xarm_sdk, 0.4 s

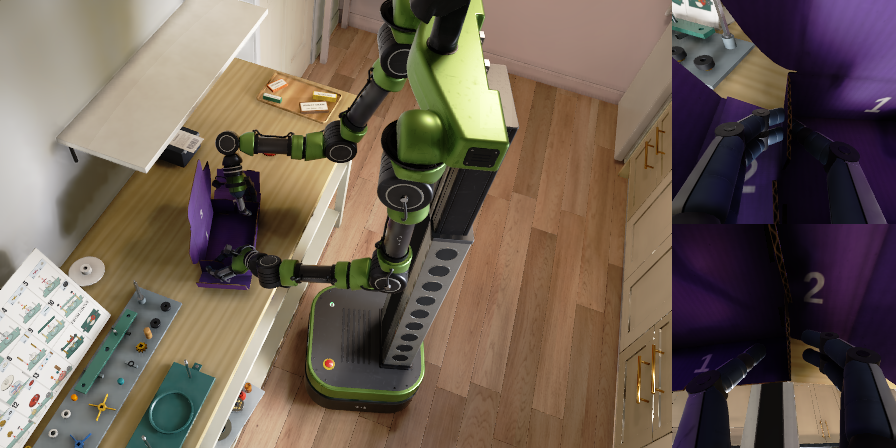R 480 -118 918, -31 0 -95, -1 -100 0, 39, tips 0 -29 145, 12 27 147, -12 28 146. L 563 117 895, 83 -1 -56, -1 -100 0, 0, tips 0 8 144, 12 -6 146, -12 -5 145. Base. Camera 286 1043 2434, -5 -59 -80, -99 -4 9
right.set_servo_cartesian([480.2, -118.5, 918.3, 179.8, 18.2, -0.9])
right.set_gripper_position(263)
right.move_thumb(0.0, -28.5, 144.9)
right.move_index(11.5, 27.4, 146.6)
right.move_middle(-11.5, 27.9, 146.3)
left.set_servo_cartesian([563.2, 116.9, 895.4, -179.9, -56.2, -0.8])
left.set_gripper_position(0)
left.move_thumb(0.0, 8.4, 144.0)
left.move_index(11.5, -5.7, 146.1)
left.move_middle(-11.5, -4.7, 144.9)
base.move(0.0, 0.0, 0.0)

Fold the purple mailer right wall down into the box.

right.set_servo_cartesian([480.9, -130.1, 976.7, 182.1, 14.0, 2.2])
right.set_gripper_position(291)
right.move_thumb(0.0, -30.6, 144.9)
right.move_index(11.5, 29.8, 146.6)
right.move_middle(-11.5, 30.1, 146.3)
left.set_servo_cartesian([561.3, 116.1, 891.9, -180.3, -58.1, -0.7])
left.move_thumb(0.0, -19.7, 126.5)
left.move_index(11.5, 15.6, 134.0)
left.move_middle(-11.5, 19.4, 131.6)
